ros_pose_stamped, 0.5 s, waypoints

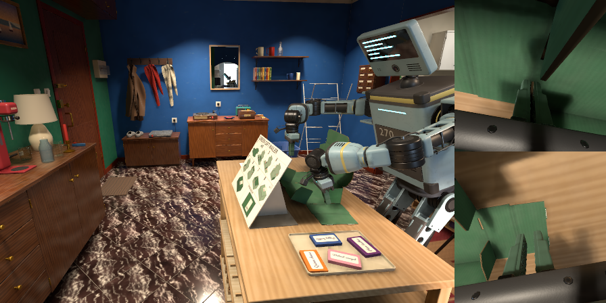R 508 -248 952, -4 1 -100, -2 -100 -1, 12. L 472 118 838, -33 2 -94, -7 -100 0, 3. Base. Camera 1020 1053 1351, -11 -96 -28, -99 11 -1
right_pose: {position: {x: 0.5077, y: -0.2481, z: 0.9517}, orientation: {x: -1.000, y: 0.012, z: 0.020, w: 0.004}}
right_gripper: {position: 0.0122}
left_pose: {position: {x: 0.4722, y: 0.1178, z: 0.8376}, orientation: {x: -0.985, y: 0.037, z: 0.166, w: 0.006}}
left_gripper: {position: 0.0030}
base: {forward: 0.0000, left: 0.0000, turn_left: 0.000}

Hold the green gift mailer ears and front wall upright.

right_pose: {position: {x: 0.5574, y: -0.1543, z: 0.9493}, orientation: {x: -0.994, y: 0.033, z: 0.104, w: 0.009}}
right_gripper: {position: 0.0362}
left_pose: {position: {x: 0.4689, y: 0.1171, z: 0.8235}, orientation: {x: -0.990, y: 0.043, z: 0.136, w: 0.006}}
left_gripper: {position: 0.0034}
base: {forward: -0.0001, left: 0.0000, turn_left: 0.000}
